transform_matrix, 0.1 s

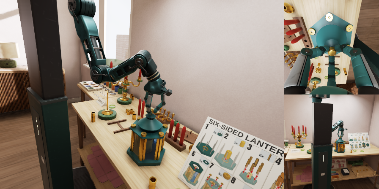R 193 -419 249, -1 2 -100, -72 70 2, 17, tips 0 -16 151, 15 9 152, -14 8 152. Base. Camera -328 -796 544, 72 61 -33, 67 -74 9
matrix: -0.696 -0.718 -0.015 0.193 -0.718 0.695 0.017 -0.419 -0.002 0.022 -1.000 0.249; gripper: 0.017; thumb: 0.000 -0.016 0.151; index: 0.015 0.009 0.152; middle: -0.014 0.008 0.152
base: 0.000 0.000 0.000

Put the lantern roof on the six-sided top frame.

matrix: -0.695 -0.719 -0.014 0.193 -0.719 0.695 0.016 -0.419 -0.002 0.021 -1.000 0.243; gripper: 0.002; thumb: 0.000 0.007 0.138; index: -0.016 -0.008 0.129; middle: 0.017 -0.008 0.129
